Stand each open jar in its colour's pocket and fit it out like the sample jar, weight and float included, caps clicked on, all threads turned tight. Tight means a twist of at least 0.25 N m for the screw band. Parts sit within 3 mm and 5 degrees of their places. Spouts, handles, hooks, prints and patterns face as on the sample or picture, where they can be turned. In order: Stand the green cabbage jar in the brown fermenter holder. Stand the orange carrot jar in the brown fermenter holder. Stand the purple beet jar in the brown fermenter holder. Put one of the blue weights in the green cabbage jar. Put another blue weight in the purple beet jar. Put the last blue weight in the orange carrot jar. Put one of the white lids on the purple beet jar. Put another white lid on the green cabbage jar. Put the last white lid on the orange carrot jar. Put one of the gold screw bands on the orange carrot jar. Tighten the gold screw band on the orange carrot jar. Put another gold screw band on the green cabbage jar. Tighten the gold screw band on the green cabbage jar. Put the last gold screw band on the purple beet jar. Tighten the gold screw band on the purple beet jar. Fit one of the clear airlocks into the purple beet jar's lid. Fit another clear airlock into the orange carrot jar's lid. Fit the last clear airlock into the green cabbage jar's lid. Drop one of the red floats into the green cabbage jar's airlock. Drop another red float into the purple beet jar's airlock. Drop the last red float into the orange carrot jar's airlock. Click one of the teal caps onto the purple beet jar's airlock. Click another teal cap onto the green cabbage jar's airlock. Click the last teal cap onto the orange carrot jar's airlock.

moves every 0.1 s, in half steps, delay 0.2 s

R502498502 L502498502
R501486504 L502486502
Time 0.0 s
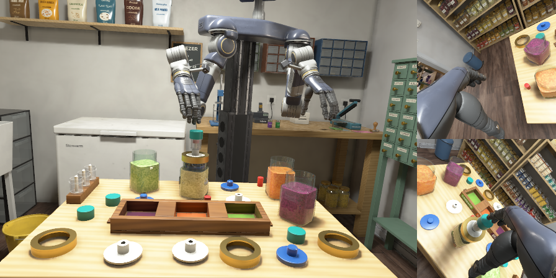C511 R490528488500600500541500409096t515488623i521606624m504606625r487607622l472604602e488527566 L599521500500600500459500591096t515512623i521394624m504394625r487393622l472396602e602522581

R501466504 L501468504
R500440502 L499452504
R500422502 L500444502
R502412502 L502448502
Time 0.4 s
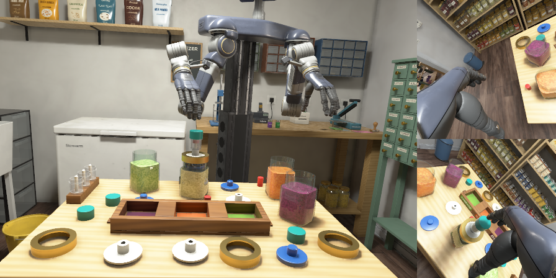C511 R490519488500600500542500409096t515488623i521606624m504606625r487607622l472604602e483524563 L599513501500600500459500591096t515512623i521394624m504394625r487393622l472396602e601519577

R502410502e433444459 L501460504
R502410502e419426473 L501474504
R501410504e422420478
R501418506e434420482
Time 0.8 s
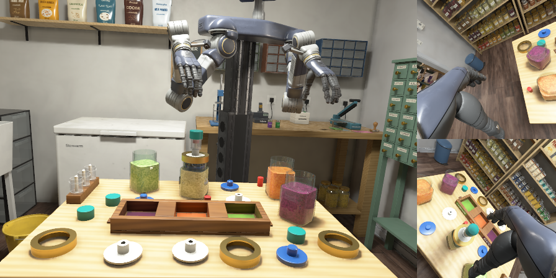C511 R490501487500600500542500409096t515488623i521606624m504606625r487607622l472604602e469512554 L599506500500600500459500591096t515512623i521394624m504394625r487393622l472396602e600515572

R501430504e442424493
R502444502e458438496
R502458502e479460491
R502474502
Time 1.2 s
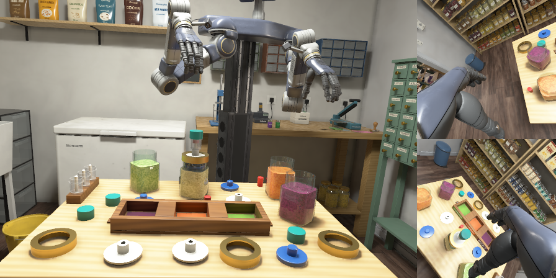C511 R490485488500600500541500409096t515488623i521606624m504606625r487607622l472604602e456495552 L599506501500600500459500591096t515512623i521394624m504394625r487393622l472396602e600515572

hold
hold
hold
hold
L501498504
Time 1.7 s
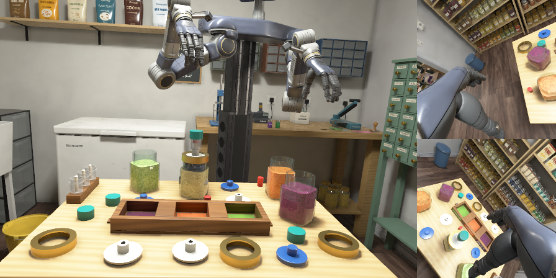C511 R490483488500600500542500409096t515488623i521606624m504606625r487607622l472604602e455493550 L599506501500600500459500591096t515512623i521394624m504394625r487393622l472396602e600515572

R501496506 L503498507
hold
R501498506 L501498504
hold
hold
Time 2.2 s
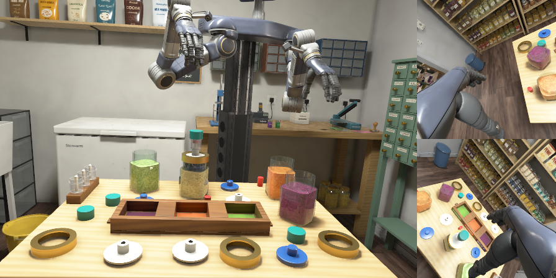C511 R490483488500600500542500409096t515488623i521606624m504606625r487607622l472604602e455493551 L599506501500600500459500591096t515512623i521394624m504394625r487393622l472396602e600515572

B501499499
B505494493
B512484482
B520473470
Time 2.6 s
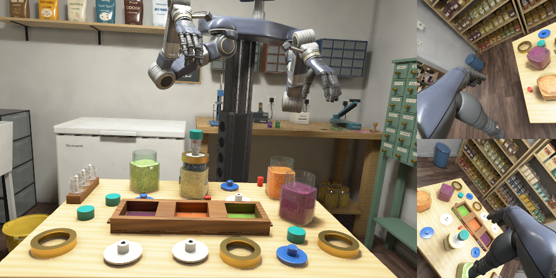C511 R489482488500600500541500409096t515488623i521606624m504606625r487607622l472604602e454493550 L598505500500600500459500591096t515512623i521394624m504394625r487393622l472396602e599515571

B526464460
B531457453
B534452448
B535450446
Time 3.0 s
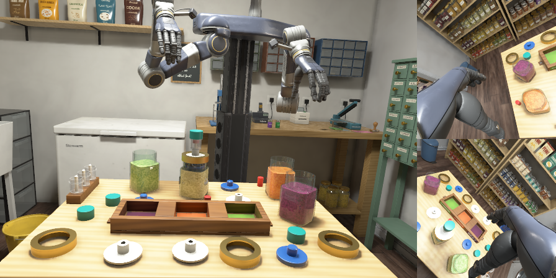C511 R461483479500600500528500404096t515488623i521606624m504606625r487607622l472604602e438493547 L571506476500600500472500596096t515512623i521394624m504394625r487393622l472396602e584515550

B534451446
B532454449
B529460455
B524467464
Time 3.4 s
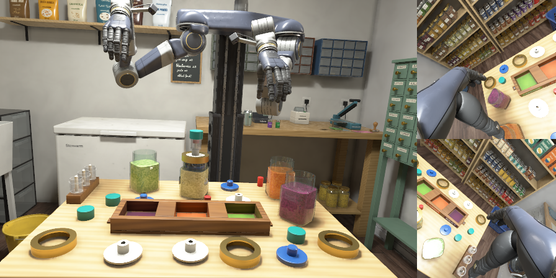C511 R429483475501600500514500401096t515488623i521606624m504606625r487607622l472604602e414493545 L538506456500600500486500599096t515512623i521394624m504394625r487393622l472396602e558515524

B517477474
B509487485
hold
hold
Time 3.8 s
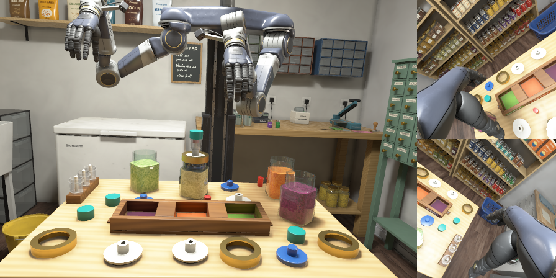C511 R410483474501600500505500400096t515488623i521606624m504606625r487607622l472604602e401493546 L517506446501600500495500600096t515512623i521394624m504394625r487393622l472396602e544515513

hold
hold
hold
L494500497
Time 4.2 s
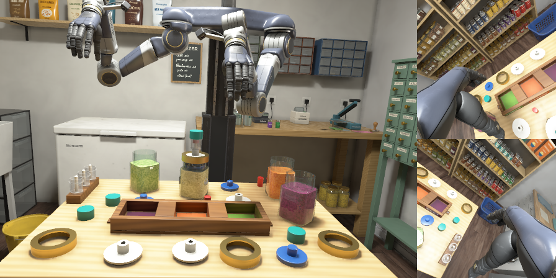C511 R413482475500600500506500400096t515488623i521606624m504606625r487607622l472604602e402493546 L519505447500600500494500600096t515512623i521394624m504394625r487393622l472396602e544515513

hold
hold
hold
hold
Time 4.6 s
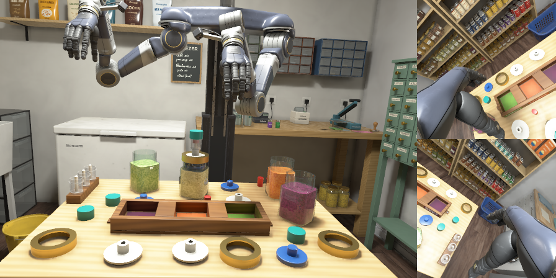C511 R411483474501600500506500400096t515488623i521606624m504606625r487607622l472604602e402493546 L517506446500600500495500600096t515512623i521394624m504394625r487393622l472396602e544515513

R502502502 L502502502
R500510500e500512498 L500510500e498510500
R500522502e498522498 L500522502e498522498
R502534502e498534500 L502532502e498534498
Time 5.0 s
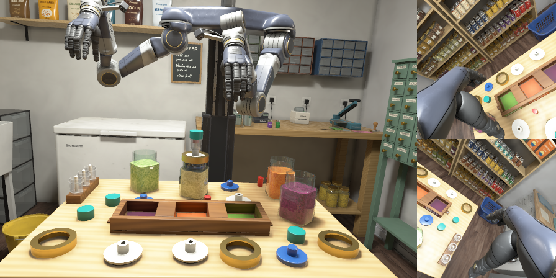C511 R411484475500600500505500400096t515488623i521606624m504606625r487607622l472604602e402494546 L518507447500600500495500600096t515512623i521394624m504394625r487393622l472396602e544516513

R504542503e502544500 L504542503e500542500
R504550503e506552501 L504552503e503548505
R504546503e504548501 L502548502e502544502
R504542503e502544500 L502542502e500542500
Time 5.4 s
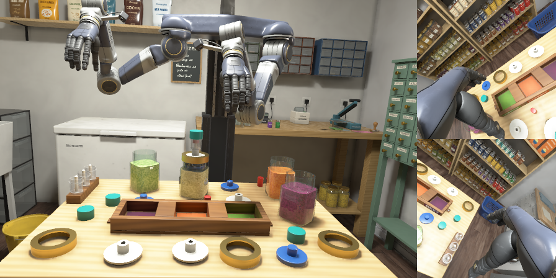C511 R411495475500600500505500400096t515488623i521606624m504606625r487607622l472604602e402503546 L518518447500600500495500600096t515512623i521394624m504394625r487393622l472396602e544525513

R502540502e500542500 L502540502e500540500
R502536502e500538500 L502536502e498538498
R504536503e498538500 L502536502e498538498
R504540503e500542500 L501542504e500542500
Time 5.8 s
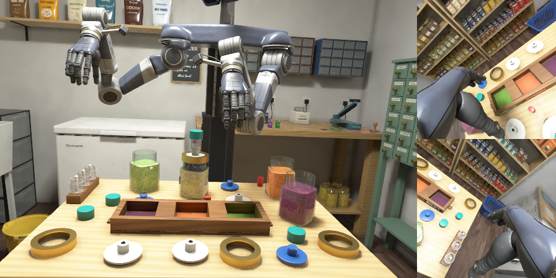C511 R411503475500600500505500400096t515488623i521606624m504606625r487607622l472604602e402513546 L518526446500600500495500600096t515512623i521394624m504394625r487393622l472396602e545534514

R502540502e500542498 L503542505e500542500
R502538502e500542498 L502538502e498540500
R502538502e500540498 L502538500e498538498
R503538505e500540500 L502538502e500538498
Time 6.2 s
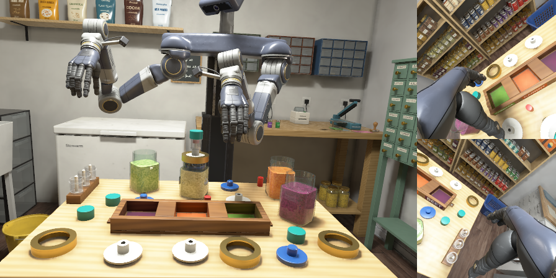C511 R411512475500600500505500400096t515488623i521606624m504606625r487607622l472604602e402522546 L518535447500600500495500600096t515512623i521394624m504394625r487393622l472396602e544543514

R503536505e500538500 L502536502e498538498
R502532502e496534497 L504532503e497536495
R502522502e495526495 L502524502e495530493
R502510502 L502510502e497516495
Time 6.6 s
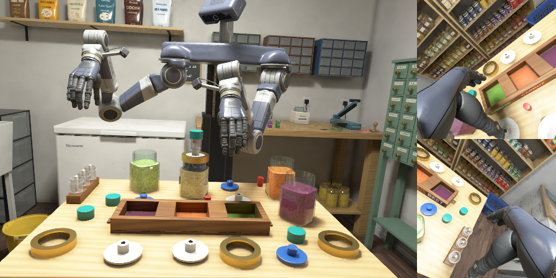C511 R411521475500600500505500400096t515488623i521606624m504606625r487607622l472604602e402530546 L518543447500600500495500600096t515512623i521394624m504394625r487393622l472396602e544552513

hold
hold
hold
hold
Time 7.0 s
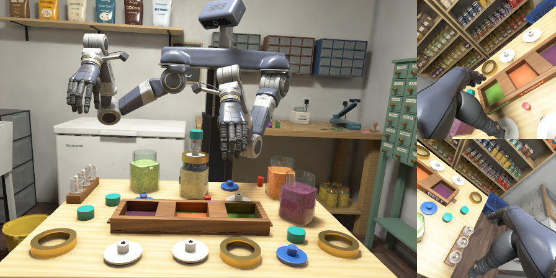C511 R411522475500600500506500400096t515488623i521606624m504606625r487607622l472604602e402532546 L518545447500600500495500600096t515512623i521394624m504394625r487393622l472396602e544554513

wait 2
Li501500500r500513502l500503502
Li502500500m501500500r501546492l502524507
Li502500500m502500500r502561468l506556494
Lr502548450l507560465
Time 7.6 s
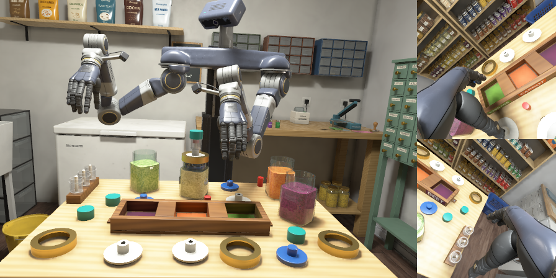C511 R411522475500600500505500400096t515488623i521606624m504606625r487607622l472604602e402532546 L518545447500600500495500600096t515512623i522395624m504394625r488402623l472398604e544554513

Lr502520459l504536454
Ll501507468
Ll500499486
Lr500500495l501499495
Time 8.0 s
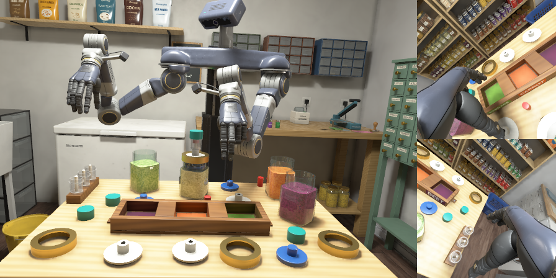C511 R411522475500600500505500400096t515488623i521606624m504606625r487607622l472604602e402532546 L518545447500600500495500600096t515512623i523394624m506394625r490461572l478462565e544554513

Lr500499495
Ri501500500r500487501l500497502 Lr500500498l500500499
Ri502500500m501500500r500460494l502476507 Lr500499499
Ri502500500m502500500r502440468l506444494
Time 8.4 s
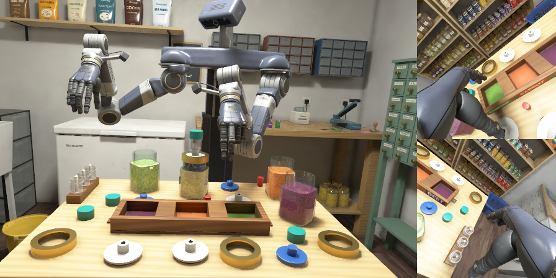C511 R411522475500600500505500400096t515488623i521606624m504606625r487606622l472604602e402532546 L518545447500600500495500600096t515512623i523394624m506394625r490460567l479461560e544554513

Rm502500500r503451451l507440465
Rr503477455l504464454
Rl501493468
Rr500500492l500501486
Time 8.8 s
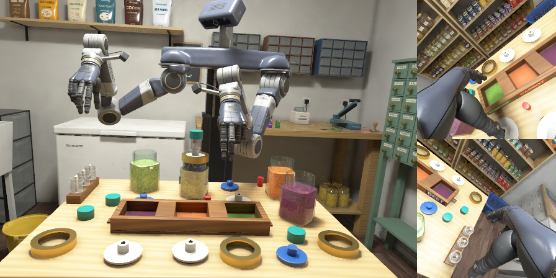C511 R411522475500600500505500400096t515488623i523606624m506606625r490540575l479537574e402532546 L518545447500600500495500600096t515512623i523394624m506394625r490460566l478461560e544554513

Rr500501497l501501495
L500496500
Rr500500499 L493488495497504504500e502492488
L482472485495508505500e506484475
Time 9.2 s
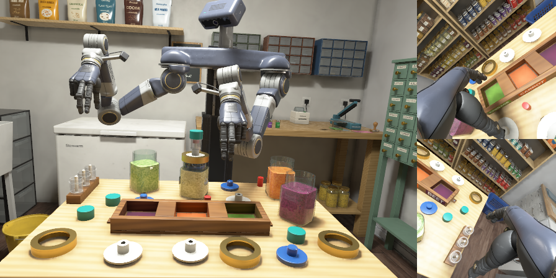C511 R411522475500600500505500400096t515488623i523606624m506606625r490540567l479539560e402532546 L518545447500600500495500600096t515512623i523394624m506394625r490460566l478461560e544554512

L473454478493510509500e510474461
L466440471488514510500e516464448
L465428464488516510500e526454437
L469420463488518510500e537440431
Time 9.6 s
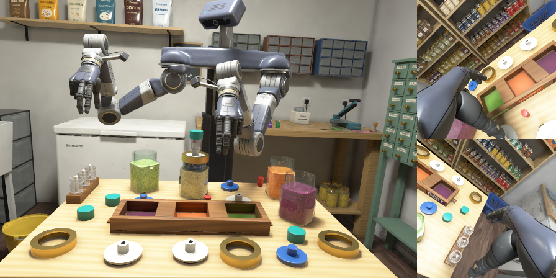C511 R411522475500600500505500400096t515488623i523606624m506606625r490540566l479539560e402532546 L512537442495600496501504600096t515512623i523394624m506394625r490460566l478461560e546548504

L479420462489516508500e549432429
L494426463491514503500e563424431
L510434461494510499500e575414435
L526446461499506496500e585410444
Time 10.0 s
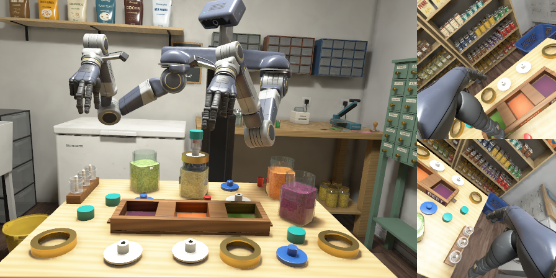C511 R411522475500600500505500400096t515488623i523606624m506606625r490540566l479539560e402532546 L506521433489599489513513598096t515512623i523394624m506394625r490460566l478461560e556533489

L546460463503500494500e593406458
L565470461507492493500e595404472
L578480463509486493500e591408486
L586486469511484494500e583420499
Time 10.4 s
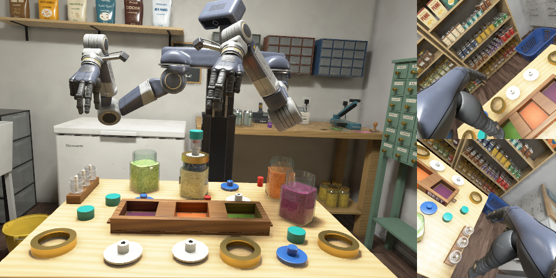C511 R411522475500600500505500400096t515488623i523606624m506606625r490540566l479539560e402532546 L513510424494599489516512598096t515512623i523394624m506394625r490460566l478461560e576513479

Re500502498 L587488473511482496500e572428507
Re501502496 L580490480509480497500e559438511
L567494486506482499500e547454513
L550494491504488499500e531466511
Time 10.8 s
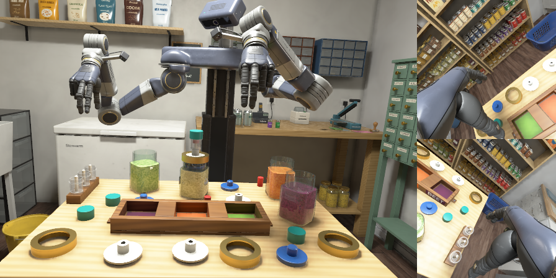C511 R411522475500600500505500400096t515488623i523606624m506606625r490540566l479539560e402532545 L534507417499600497501503600096t515512623i523394624m506394625r490460566l478461560e592496480

L529496496504494499500e515478506
L510498502502498500500e506494503
hold
L502498502
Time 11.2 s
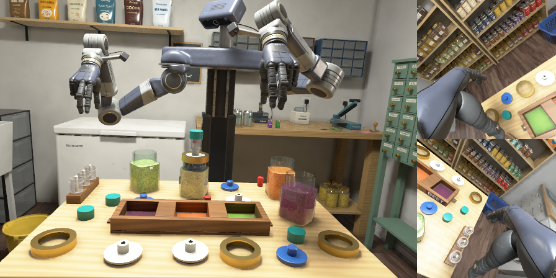C511 R411522475500600500506500400096t515488623i523606624m506606625r490540566l479539560e402532545 L540507415500600500495500600096t515512623i523394624m506394625r490460566l478461560e597491482

hold
R508498503500496500500 L505500507
R520500503500484500500e495490509 L512504524500504500500
R534504505500474500500e493488517 L522512544500510500500
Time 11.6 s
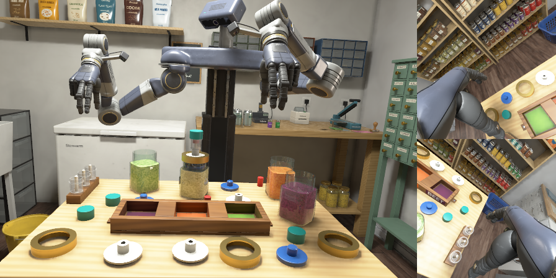C511 R412522475500600500507500400096t515488623i523606624m506606625r490540566l479539560e402532545 L540507415500600500495500600096t515512623i523394624m506394625r490460566l478461560e597491482

R549514510500468500500e503506509 L529526563500514500500
R563526510500464500500e513524496 L535540576500516500500
R566534508500464500500e517532493 L538548581500518500500
R564536508500466500500e519534493 L539548579500518500500
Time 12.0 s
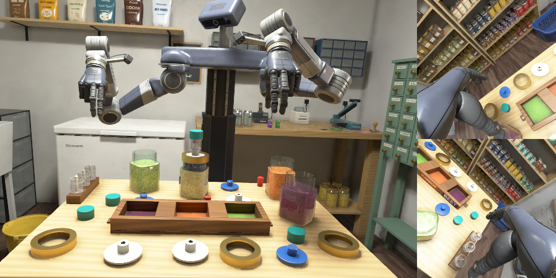C511 R422526476500600501530500404096t515488623i523606624m506606625r490540566l479539560e402533547 L546513428500600500504500600096t515512623i523394624m506394625r490460566l478461560e609499486

R561538509498466500500e521534493 L535550578502518500500
R559538509498464500500e521532493 L535552578502518500500
R559538509500464500500 L535552576500518500500
R559540509500466500500 L535552576500518500500
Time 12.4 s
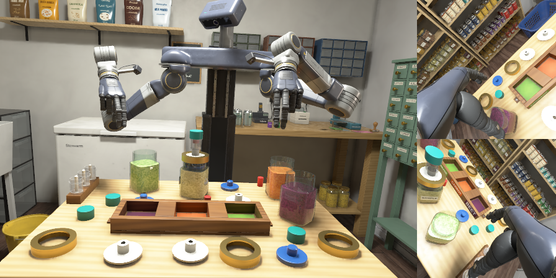C511 R437535477500600500557500418096t515488623i523606624m506606625r490540566l479539560e407541546 L555525447500600499519501598096t515512623i523394624m506394625r490460566l478461560e622511497

R558542507500466500500 L535552576502518500500
R554542506500466500500e512516502 L535552576502518500500
R545538507500466500500e501502508 L535556574502518500500e533558592
R535534507500466500500e504504503 L534556572500518500500e525556599
